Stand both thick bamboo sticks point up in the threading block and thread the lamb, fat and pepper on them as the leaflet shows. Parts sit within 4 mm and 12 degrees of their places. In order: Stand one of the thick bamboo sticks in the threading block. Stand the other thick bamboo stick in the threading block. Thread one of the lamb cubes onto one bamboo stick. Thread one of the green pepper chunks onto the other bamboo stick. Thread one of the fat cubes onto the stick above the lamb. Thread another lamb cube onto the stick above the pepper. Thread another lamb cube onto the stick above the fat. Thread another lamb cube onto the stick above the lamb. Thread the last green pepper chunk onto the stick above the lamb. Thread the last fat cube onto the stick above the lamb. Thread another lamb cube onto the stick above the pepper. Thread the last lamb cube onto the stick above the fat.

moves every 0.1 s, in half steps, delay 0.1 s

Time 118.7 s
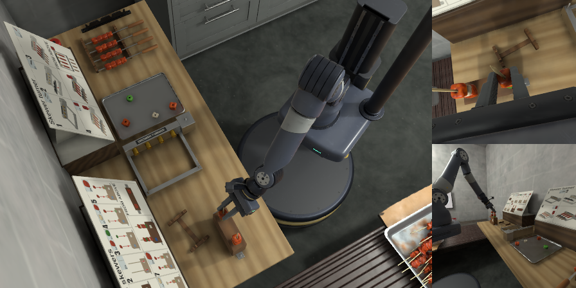C567 R510873350444577470452499588024e569757407

R501508504
hold
hold
hold
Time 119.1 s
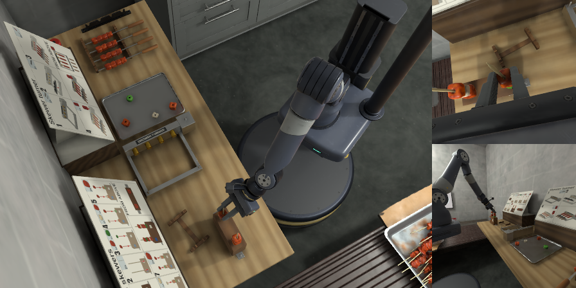C567 R510874350443576470452499588024e568758406

R501506504502500499513
hold
hold
hold
R507492505
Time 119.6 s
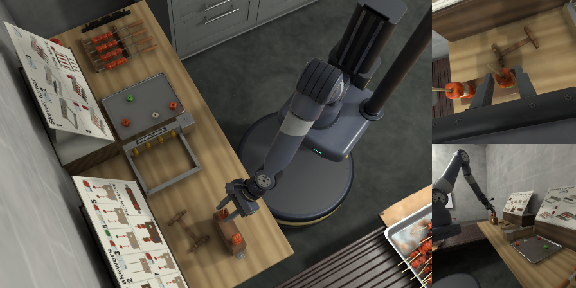C567 R510875351444577470452499588037e568758406

R513482510
R528466518
R544448528
R540440542500502500500
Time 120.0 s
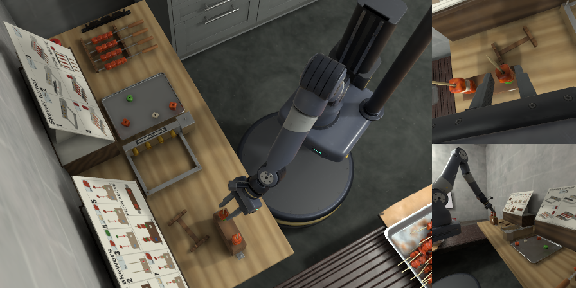C567 R513872352444577470452499588037e571755409

R517448554500504500500
R483464564500506500500
R451476572500512500500
R431486579500518503500
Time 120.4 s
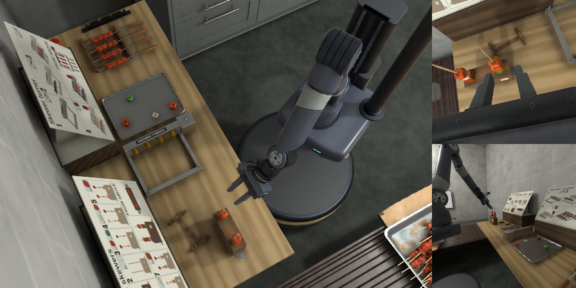C567 R518861363443577471454499589037e579748422

R424492577500520503500
R422496575500524503500
R424498577501526504500
R425502579501526504500
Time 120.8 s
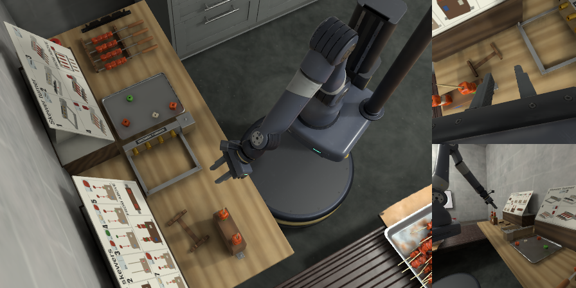C567 R504859378439576478465499594037e576747428

R425504579501524504500
R425506581501526504500
R427510582501526504500
R427512582501526504500
